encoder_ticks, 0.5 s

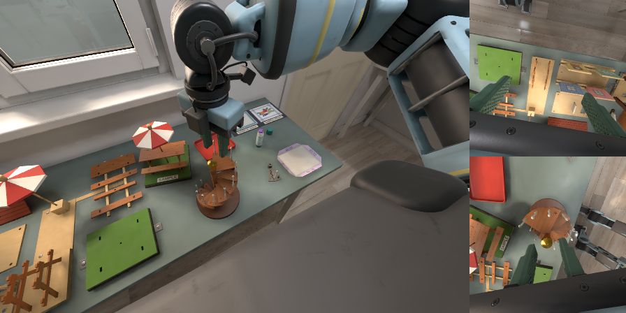R joints 137 32 -95 113 -72 88 142, 424 -101 248, 1 0 -100, -88 -48 -1, 34. L joints 40 113 5 130 119 -88 38, 324 389 290, 0 0 -100, 0 100 0, 110. Torso joints 403. Base. Head -26 51. Camera 183 -32 522, 56 -27 -78, -43 -90 0
3611,2407,964,3338,1226,3049,3663,34,2499,3336,2101,3526,3398,1041,2480,110,403,0,0,2048,1757,2632

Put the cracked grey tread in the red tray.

3580,2498,1003,3362,1207,3102,3103,34,2502,3336,2102,3525,3400,1039,2480,110,402,0,0,2048,1757,2632
